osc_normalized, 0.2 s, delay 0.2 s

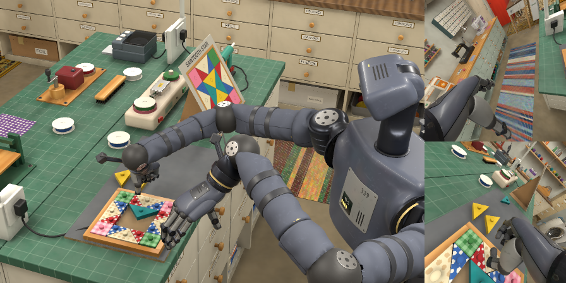R 530 -507 917, 0 -2 -100, -46 -89 2, 11, tips 18 28 106, 18 66 107, 6 43 73, -10 40 64, -21 39 58. L 537 -7 1171, 0 0 -100, -100 0 0, 96, tips 15 12 123, 21 -106 124, 4 -106 125, -13 -107 122, -28 -104 102. Camera 851 926 2064, -30 -78 -56, -94 35 1

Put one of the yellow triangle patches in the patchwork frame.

[-0.052, -0.174, -0.041, 0.006, -0.004, -0.149, 0.75, 0.000, 0.000, 0.000, 0.000, 0.000, 0.000, 0.000, 0.000, 0.000, 0.000, 0.000, 0.000, 0.000, 0.000, 0.000, 0.000, 0.000, 0.000, 0.000, 0.000, 0.000, -1.00, 0.000, 0.000, 0.000, 0.000, 0.000, 0.000, 0.000, 0.000, 0.000, 0.000, 0.000, 0.000, 0.000, 0.000, 0.000]
